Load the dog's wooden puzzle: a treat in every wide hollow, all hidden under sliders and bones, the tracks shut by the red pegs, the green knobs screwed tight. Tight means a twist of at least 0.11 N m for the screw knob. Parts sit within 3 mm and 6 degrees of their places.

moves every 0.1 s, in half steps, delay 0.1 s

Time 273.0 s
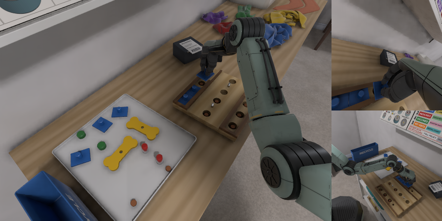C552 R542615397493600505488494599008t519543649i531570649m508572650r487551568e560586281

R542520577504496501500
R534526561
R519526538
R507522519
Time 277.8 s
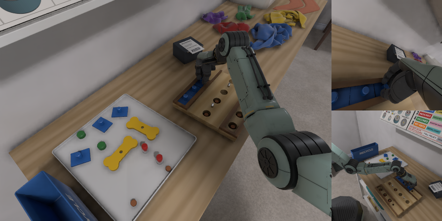C552 R538629398499600500481500598017t519539649i531574650m508576650r487552568e559583285

Rt501498500m500499500r500498508
Rr500499506
hold
Rr500500502
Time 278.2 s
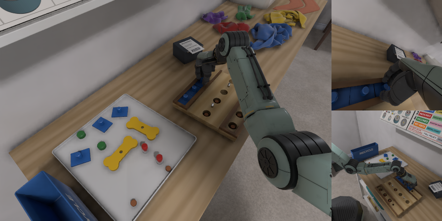C552 R538629398499600500481500598024t519535649i531578650m508578650r487548577e559583285

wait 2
R500498500
R500486500
R500472500
R500466500
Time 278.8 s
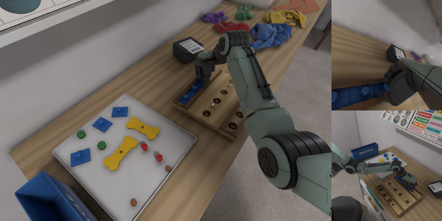C552 R538628398499600500481500598024t520534649i531578650m508578650r487548579e559583285

R500468500
R500480500
hold
hold
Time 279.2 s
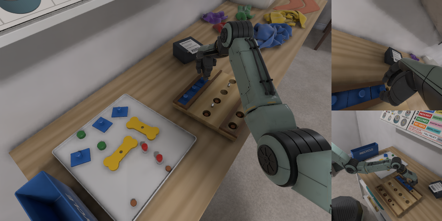C552 R538621398499600500481500598024t520534649i531578650m508578650r487548579e559582286

hold
Rt500495501i500507502m500496497
Rt499481503i497522504m499482483
Rt500465501i495533502m499475463
Rt500461498i491537497m500480448
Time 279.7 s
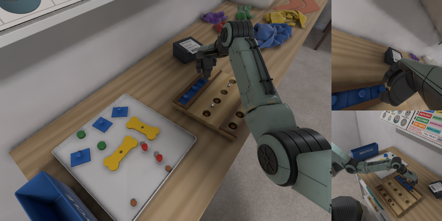C552 R538621398499600500481500598031t519529650i530586652m507572645r487548579e559582286

Rt501470496i494527495m501491462
Ri494515496
Rm501500494
Rm500501495
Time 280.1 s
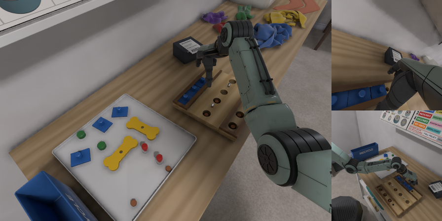C552 R538621398499600500481500598080t520489648i522624649m508552595r487548579e559582286

hold
Rt520509502i501508497m500501505r500500502
Rt556545496i505525488m498511534r500499519
Rt571581475i510541474m497561559r496530556
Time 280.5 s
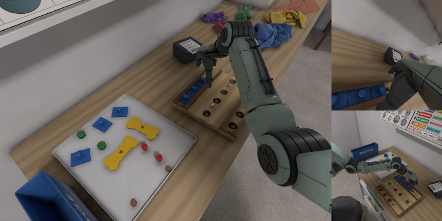C552 R538622398499600500481500598081t523488648i520626648m508552591r487548580e559582286

Rt548605452i511537473m497614537r492591556
Rt499598444i510522480m500615501r492617523
Rt476564461i505507492r495598482
Rt481525486i503503496m501523484r499537482
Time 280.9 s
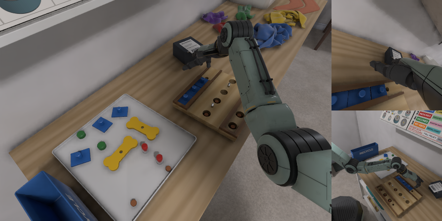C552 R538622398499600500481500598048t595594606i532668621m504655644r479626644e559582286

Rt493502501i497494506m500500499r500508493
Rt496483513i490460526m499456521r501476514
Rt485467515i489419531m500397507r504418514
Rt471452509i494406519m502386466r508388475
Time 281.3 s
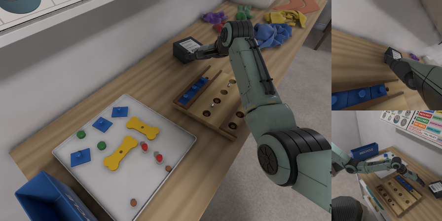C552 R538621398499600500481500598026t573617596i530657632m505668636r478662627e559582286

Rt461450495i499431502m503421444r507410446
Rt471465491r505461444
Rt482480493
Rt492494495i500498499m501499493r500500491
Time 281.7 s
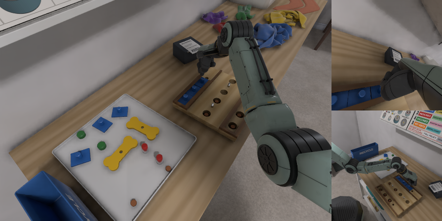C552 R538621398499600500481500598000t539561603i523560650m507553597r486549590e559582286

R501498498t498498498i500498499r500500496
R503492488500502500500t498498498i499500500r500500498
R509486475500506500500i500497499
R516484457500518500500
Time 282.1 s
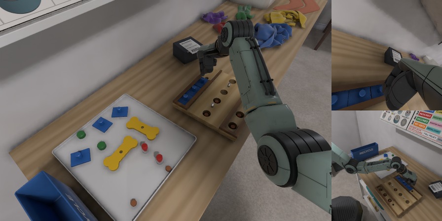C552 R538621397499600500481500598000t530554598i523559649m508552590r486548580e559582285

R520486441500528500500i500498500
R522492433500532500500
R524496434499534498500
R524498434499534498500
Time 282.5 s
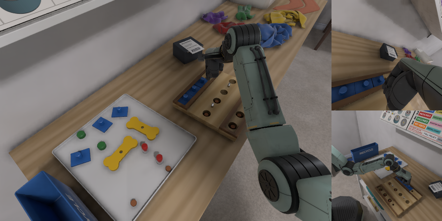C552 R542618386499600501499499600000t528553596i523558649m508552590r487548580e559591275

R524500434498534499500
R524500432498536499500
R524500432498536499500
R524502434498534499500
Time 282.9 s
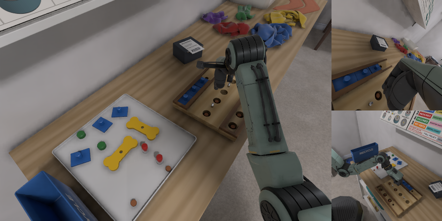C552 R548617371499600501526499597000t528553596i523557649m508552590r487548580e558598263

R522504433496534499500
R524504434496534499500
R524506434499534498500
R522510433499536498500
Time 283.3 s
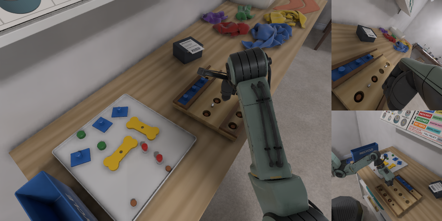C552 R553618356499600501550500587000t528553596i523557649m508552590r487548580e559602254

R523514436498534499500
R522522442496528499500
R518528449496520499500
R511526466498512499500
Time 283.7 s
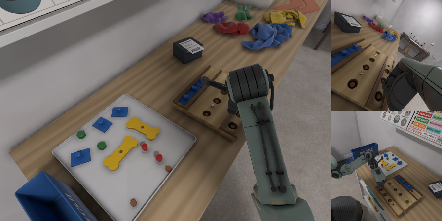C552 R558621342500600501569499572000t528553596i523557649m508552590r487548580e560605244

R507520483
hold
R500504500
hold
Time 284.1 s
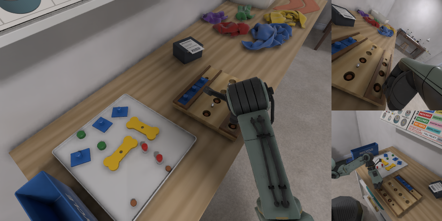C552 R560625337500600500573500568000t528553596i523557649m508552590r487548580e561607239

hold
hold
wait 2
R500512506
R501526513
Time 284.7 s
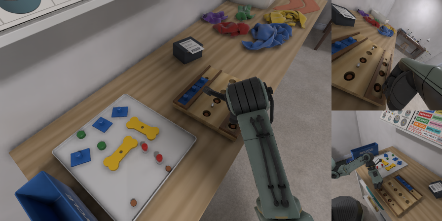C552 R560625338500600500573500569000t528553596i523557649m508552590r487548580e561607239

R499534510
R498534506
R499526502
R500516500
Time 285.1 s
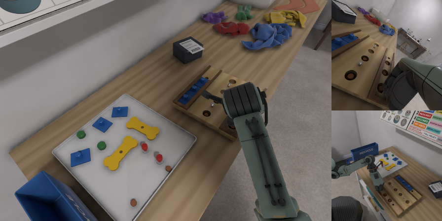C552 R560632340500600500573500568000t528553596i523557649m508552590r487548580e561607239

R500508500
hold
hold
R496504501
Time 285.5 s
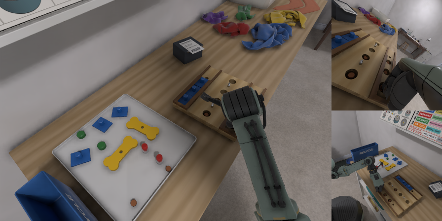C552 R560634340500600500573500568000t528553596i523557649m508552590r487548580e561607238

R493504502
Ri500501500
hold
R498504499
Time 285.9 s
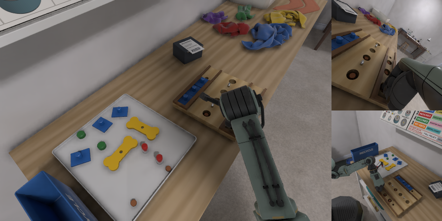C552 R559634340500600501573500568000t528553596i523557649m508552590r487548580e561607238

Ri499503501
hold
hold
R501494498
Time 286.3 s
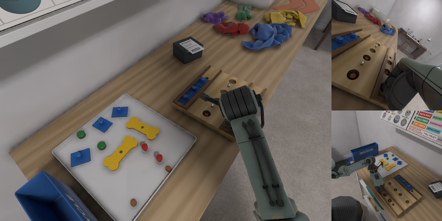C552 R559634340500600501573500568000t528553597i523557649m508552590r487548580e561607238

R501484498
R505470497
R510462492i500499500
R511468490
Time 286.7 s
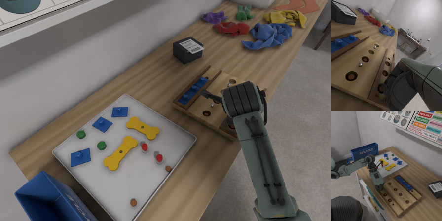C552 R559629340500600500573500569000t528553596i523559649m508552590r487548580e561607239

R508480494
R505490497
hold
R500500500
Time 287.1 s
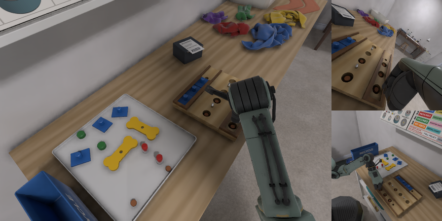C552 R561625338500600500573500569000t528553596i523558649m508552590r487548580e561607240

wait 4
Rt500500501i500502501
Rt499501513i499515504m499501509
Rt496486540i500534505m498512534
Rt493455551i505555501m498543554
Rt494440538i505547498m501569548
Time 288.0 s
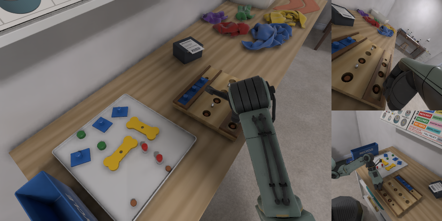C552 R561625338500600500573500569000t526553611i522572653m507553602r487548580e561606240

Rt496449515i507530497m502553527
Rt498471499i505516497m502536506
Rt499488497m501514500
hold
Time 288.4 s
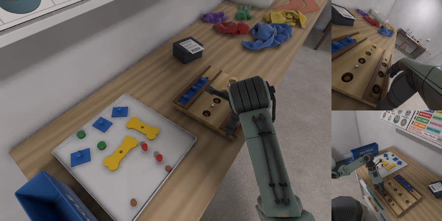C552 R561625338500600500573500569108t520492649i529621651m508617651r487548580e561606240

Rm500503499
R498494499t500503501i500495501m500498500
R490482497t500507501i500491501m500494500
R472472495500498500500t500510501i500488501m500491500
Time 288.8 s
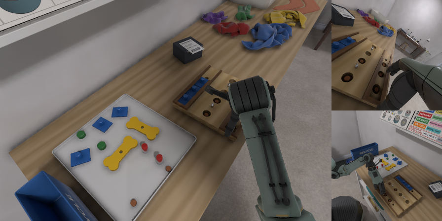C552 R561625338500600500573500569115t519487647i531624649m508625650r487548580e561606240

R440468490498492499500t500511500i500489500m500489499
R413472485498488499500t500511500i500489500m500489500
R397482481500482500500t500511500i500489500m500489500
R394492480500478500500t500511500i500489500m500489500
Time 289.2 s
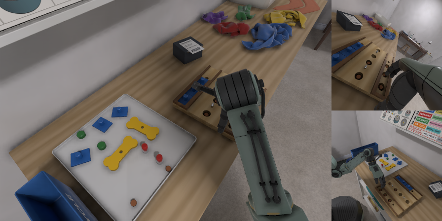C552 R549619336500600500569500572091t519500649i531609650m508613649r487548580e557605242

R394498480499478502500t500511500i500489500m500489500
R395500482498478501500t500511500i500489500m500489500
R393500482498478501500t500511500i500489500m500489500
R393500482499478502500t500510500i500489500m500488500
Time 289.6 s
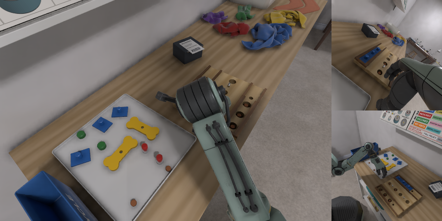C552 R526617332501600500557499582064t519514649i531595650m508599650r487548580e551605242

R394502480499478502500t500509500i500489500m500488500
R393500482499476502500t500509500i500489500m500488500
R395500482499476502500t500509500i500495500m500489500
R395500482499478502500t500509500i500496500m500495500
